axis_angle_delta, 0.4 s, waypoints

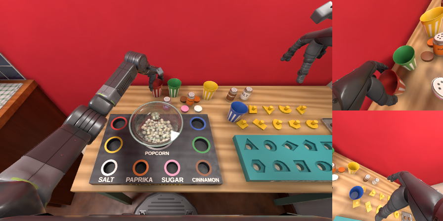R 452 -404 1206, -1 0 -100, 98 -18 -1, 96, tips 15 -12 123, 24 104 125, 6 106 125, -10 40 66, -21 39 60. L 656 55 957, 0 0 -100, -87 50 0, 74, tips 15 -5 125, 24 -103 125, 6 -84 126, -10 -40 66, -22 -39 60. Base. Head 0 52. Camera 68 -3 1472, 62 0 -79, 0 -100 0

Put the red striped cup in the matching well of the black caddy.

right position: 0.0 0.0 0.0; thumb: 0.1 0.0 0.0; index: 0.0 0.1 0.0; middle: 0.0 0.0 0.0; ring: 0.0 0.0 0.0; little: 0.0 0.0 0.0
left position: 0.0 0.0 1.2; gripper: 5.6; thumb: 0.0 -0.5 0.0; index: 0.0 0.4 0.1; middle: 0.0 0.4 -0.1; ring: 0.0 0.0 -0.5; little: 0.1 -0.1 -0.5
head: 0.0 -0.1
